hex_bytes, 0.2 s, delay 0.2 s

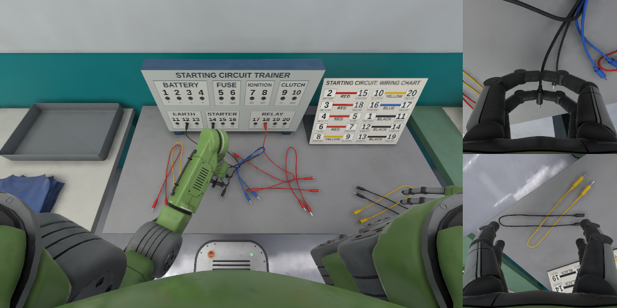R 643 618 154, 3 100 6, -87 0 49, 126, tips 18 -74 147, 18 74 147, -18 74 147, -18 -74 147. L -60 720 294, -2 100 -6, 93 0 -38, 0, tips 19 8 129, 18 -5 128, -18 -10 130, -18 11 131. Base. Head 0 60. Camera 1597, 0 87 50, 100 0 0

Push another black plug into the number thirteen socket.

80080080080080080000080080080080080080080080080080080080086178E77C7BA7E5488FFF80080080080080080080080E7FA800800800800800800800800
